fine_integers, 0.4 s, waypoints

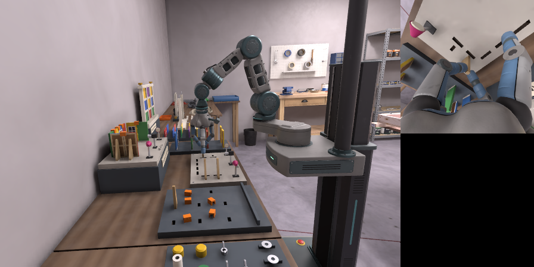R 470 -109 76, 3 -10 -99, 100 7 2, 5, tips 0 -12 156, 98 0 155, 0 12 157, -97 0 156. Base. Camera 421 988 402, 5 -97 -24, -100 -4 -5
47007,-10938,7551,20851,22294,-776,529,0,-1243,15642,9778,0,15535,0,1186,15718,-9724,0,15579,0,0,0

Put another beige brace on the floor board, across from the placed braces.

46995,-10826,8877,20853,22295,-771,2973,0,-2454,15671,11779,0,14334,0,2386,15691,-11463,0,14577,0,0,-1
